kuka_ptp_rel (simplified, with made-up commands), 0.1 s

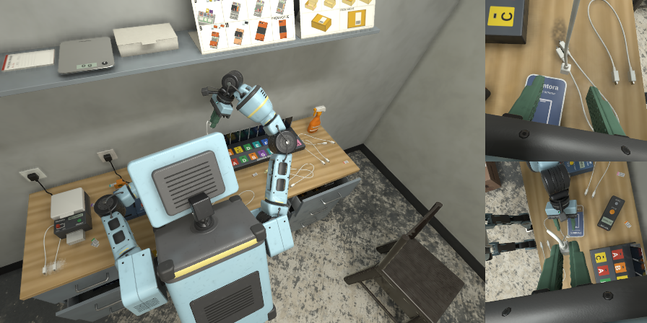R joints 163 30 -95 61 -41 106 136, 503 -171 1312, -1 42 -91, 100 0 -1, 10. L joints 113 18 -87 96 98 -56 -28, 478 -93 930, -5 -61 -79, -98 19 -8, 56. Torso joints 384. Base. Camera -233 69 2036, 54 -30 -78, -41 -91 6

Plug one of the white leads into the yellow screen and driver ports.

R: GRIP(0.2)
L: PTP_REL {A1 -0.60, A2 -1.08, A3 -0.31, A4 -1.32, A5 -0.06, A6 -0.08, A7 -0.06}
L: GRIP(49.4)
